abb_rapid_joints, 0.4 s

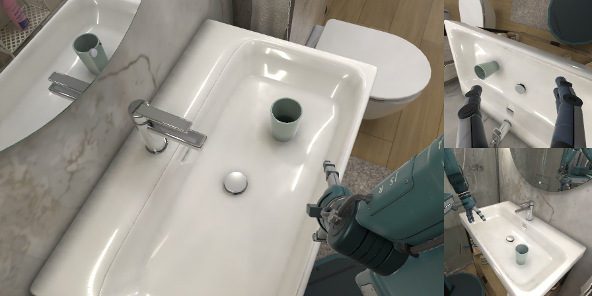R joints 28 -118 34 129 -43 37 -23, 277 151 220, 41 -19 -89, -79 41 -45, 106, tips 0 -64 122, 10 63 123, -10 62 123. Torso joints 817. Camera 147 346 798, 45 -10 -89, -34 -94 -7
MoveAbsJ [27.8,-118.0,34.2,129.2,-43.4,36.9,-23.0], vmax, fine, tool0;
g_MoveTo 105.9;
Set_thumb [0.0,-63.6,122.2];
Set_index [9.7,62.5,123.2];
Set_middle [-9.7,62.5,123.2];
Set_torso [817.0];

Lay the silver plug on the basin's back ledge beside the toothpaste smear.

MoveAbsJ [38.1,-111.0,40.8,123.0,-23.7,8.2,16.4], vmax, fine, tool0;
Set_thumb [0.0,-63.4,122.3];
Set_index [9.7,62.3,123.3];
Set_middle [-9.7,62.3,123.3];
Set_torso [818.5];
